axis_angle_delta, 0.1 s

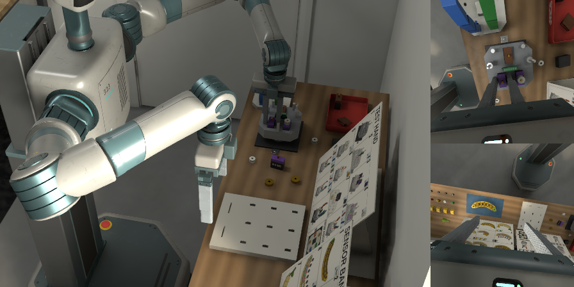R 484 -360 414, 0 0 -100, 0 100 0, 128. L 522 279 82, 0 0 -100, 100 -1 0, 28. Base. Camera 702 -1270 1435, -17 71 -68, 98 22 -1

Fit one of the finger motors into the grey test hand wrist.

right position: 0.0 0.0 0.0; rotation: -0.20 -0.96 0.20 0.1
left position: 0.5 0.2 2.6; rotation: 0.41 -0.90 0.13 0.1
base: 0.0 0.0 0.0
